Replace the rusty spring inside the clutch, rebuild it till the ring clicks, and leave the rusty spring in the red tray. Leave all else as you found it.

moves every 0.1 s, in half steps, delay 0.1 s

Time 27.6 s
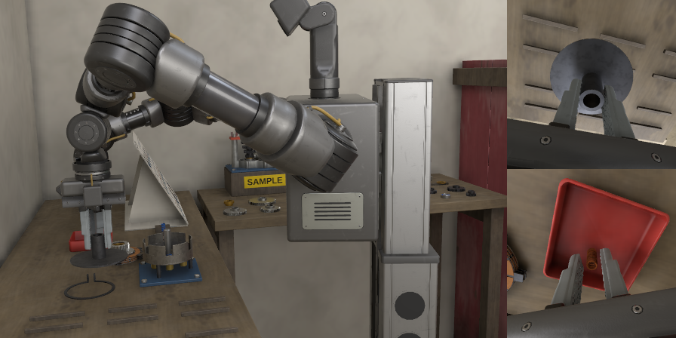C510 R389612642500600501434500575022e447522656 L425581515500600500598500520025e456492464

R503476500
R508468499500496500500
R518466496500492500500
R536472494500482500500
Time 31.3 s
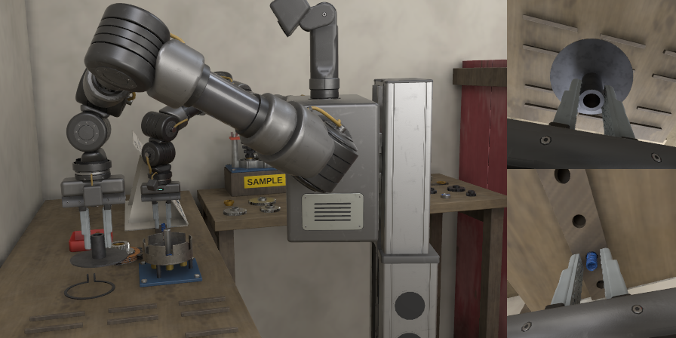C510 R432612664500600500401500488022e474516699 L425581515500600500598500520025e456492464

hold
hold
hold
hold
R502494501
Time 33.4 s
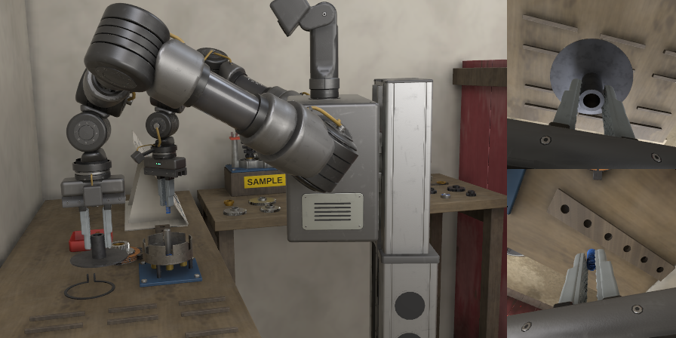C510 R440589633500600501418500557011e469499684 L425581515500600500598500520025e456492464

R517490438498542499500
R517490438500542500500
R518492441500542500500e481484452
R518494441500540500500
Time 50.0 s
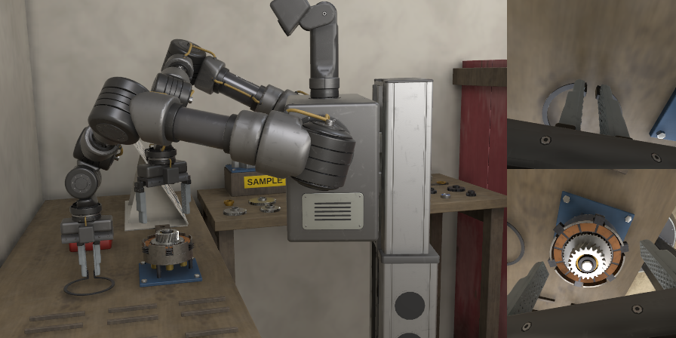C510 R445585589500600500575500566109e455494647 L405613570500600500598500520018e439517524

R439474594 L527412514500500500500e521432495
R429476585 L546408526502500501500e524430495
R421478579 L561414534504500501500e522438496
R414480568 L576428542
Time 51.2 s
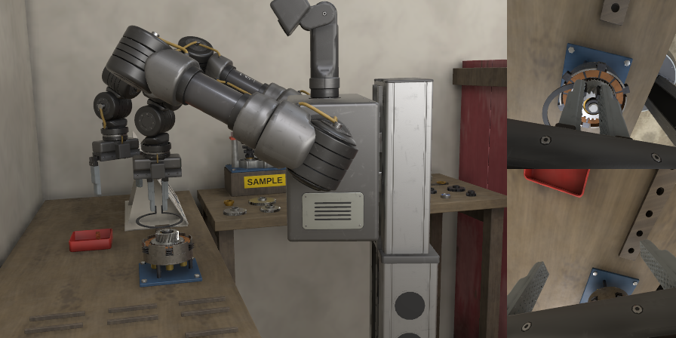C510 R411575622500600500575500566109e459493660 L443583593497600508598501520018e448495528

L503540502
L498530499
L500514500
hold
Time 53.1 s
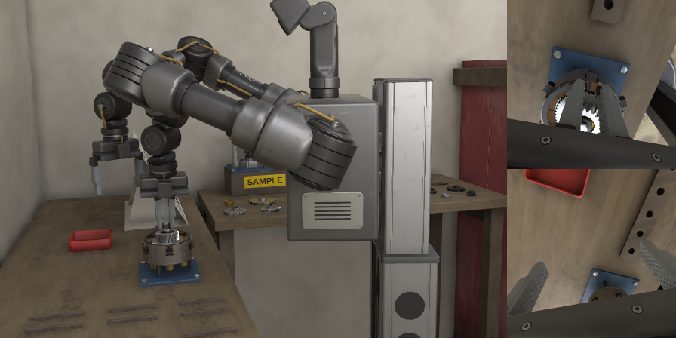C510 R411576622500600500575500566109e459493660 L445593594499600509598500520018e446502530

L501508498491500499500
L501508498491498499500
L501506498491498499500
hold
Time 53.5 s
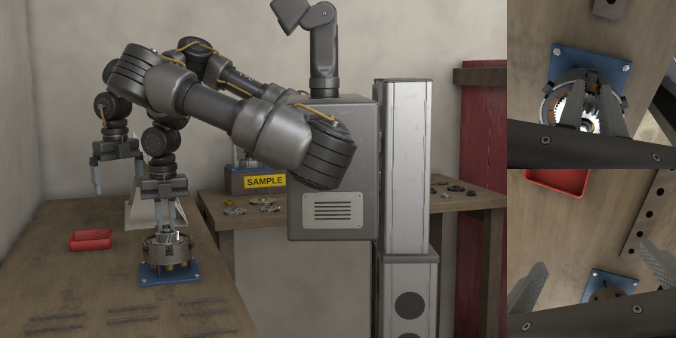C510 R411576622500600500575500566109e459493660 L445595593500600502598500521018e447502533

hold
L501500498
hold
hold
L501500498500500500540
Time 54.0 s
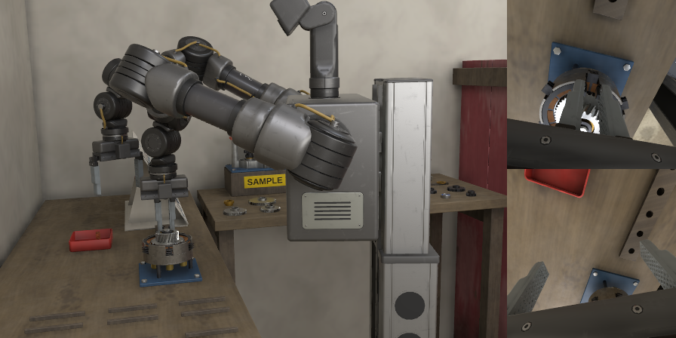C510 R411576622500600500575500566109e459493660 L445595593500600501598500521018e447502535

L501500498500500500540
L501500498500500500540
L500498500501500498540
L500498500501500498534
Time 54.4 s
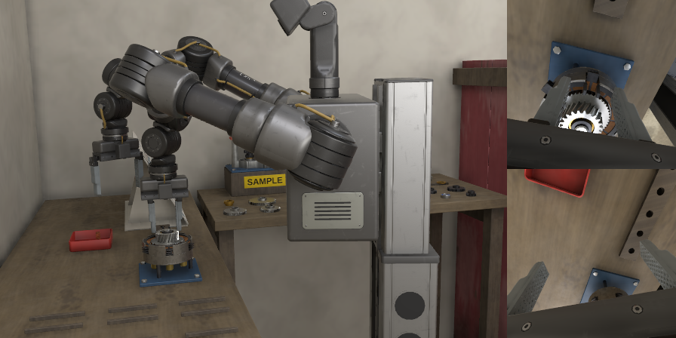C510 R411575622500600500575500566109e459493660 L445596593500600501598500521056e447502535

L500500500500500500500
L500500500
hold
L502498494
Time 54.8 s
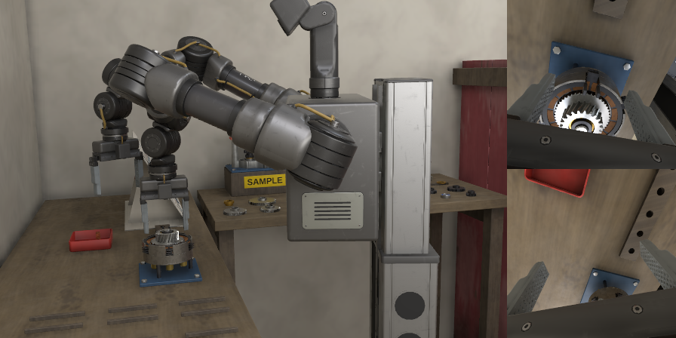C510 R411576622500600500575500566109e459493660 L445595593500600501598500521083e447503535

L503500482
L506500467
L510500453
L511500451
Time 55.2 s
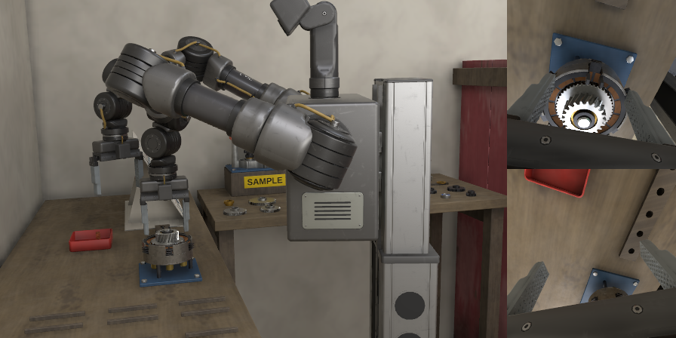C510 R411576622500600500575500566109e459493660 L446595589500600501598500521083e446502532

L509504457e495492466
L505510472497500500500e496498482
L502516487e496506495
L502520497
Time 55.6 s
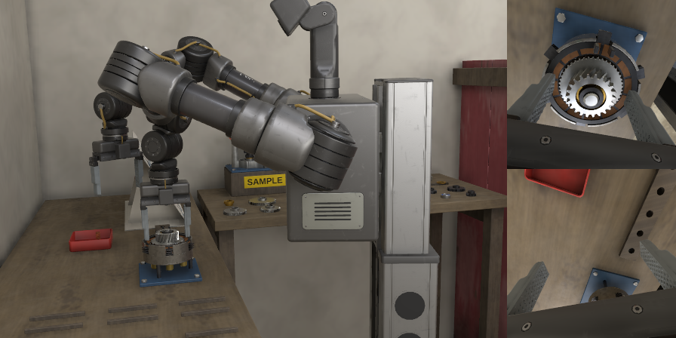C510 R411575622500600500575500566109e459493660 L447597581500600500598500521083e444501525

L500522500
L500528500
L500534500
L500536500
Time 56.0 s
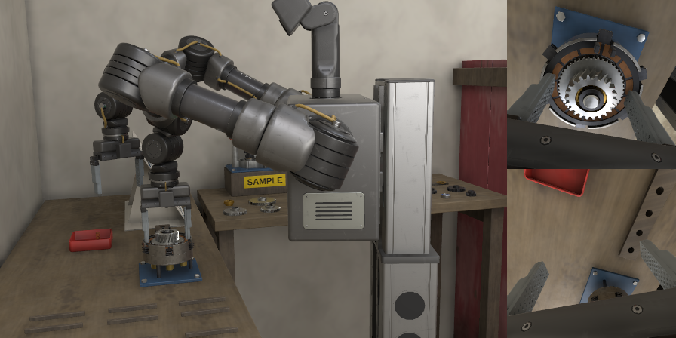C510 R412575622500600500575500566109e459493660 L447598581499600500598500521083e444502525

hold
hold
L501522498
L501504498
L501474498
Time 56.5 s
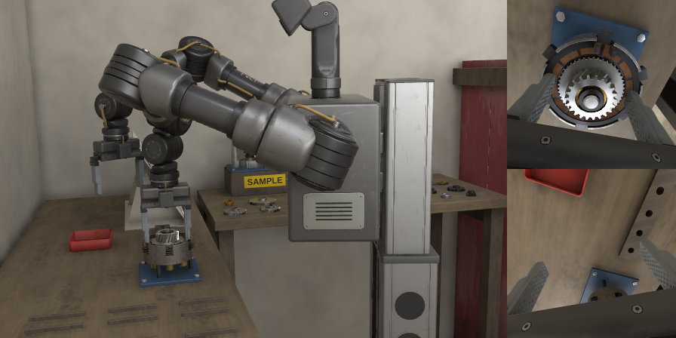C510 R412576622500600500575500566109e459493660 L447598581500600500598500521083e444503525

L503438500500500500527
L514404505e530432489
L527396510e538426495
L546404518
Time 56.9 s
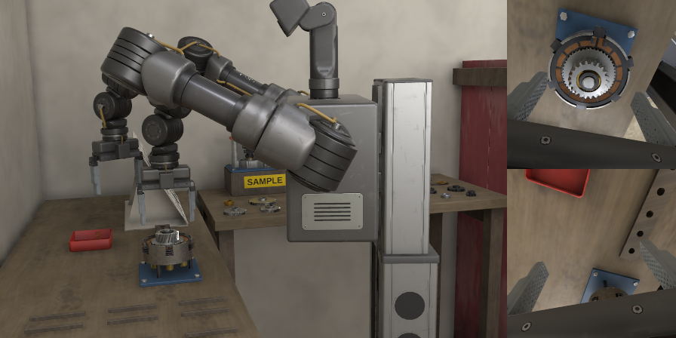C510 R411575622500600500575500566109e459493660 L449584582500600500598500521107e447495523

L557422524
L551446522
L537470514
L520486507
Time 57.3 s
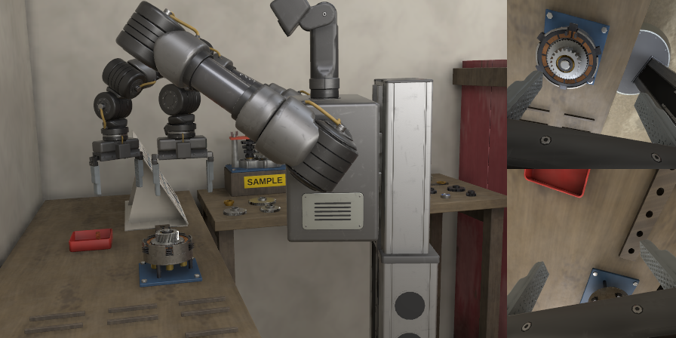C510 R411575622500600500575500566109e459493660 L459570586499600500598501521110e454484525

hold
hold
hold
R500500500
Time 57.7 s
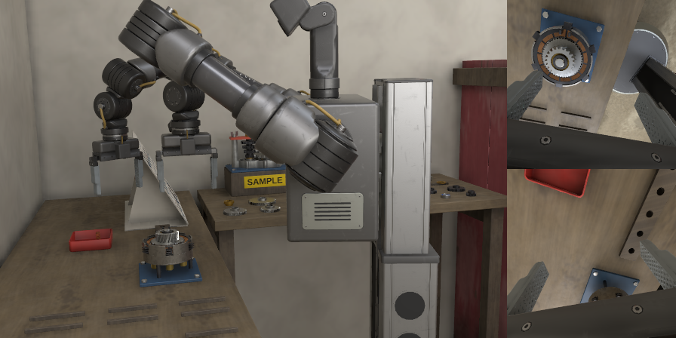C510 R411576622500600500575500566109e459493660 L460569586500600500598500521110e455483526

hold
hold
hold
hold
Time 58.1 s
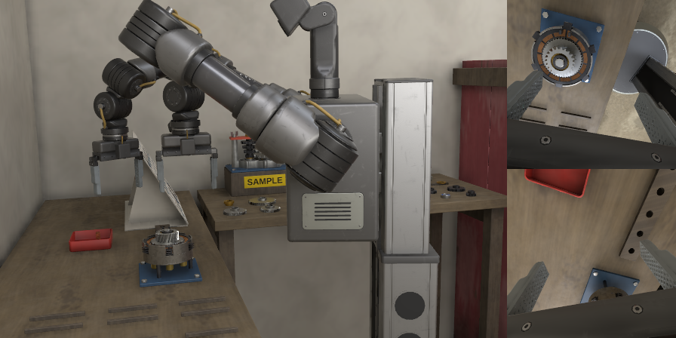C510 R411575622500600500575500566109e459493660 L460569586500600500598500521110e455483526

hold
hold
hold
hold
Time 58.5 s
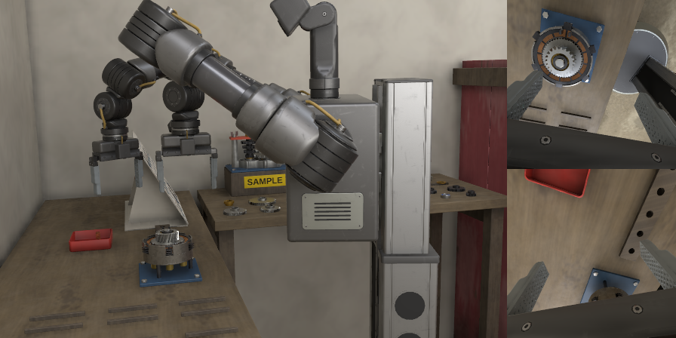C510 R411576622500600500575500566109e459493660 L460569586500600500598500521110e455483526

done
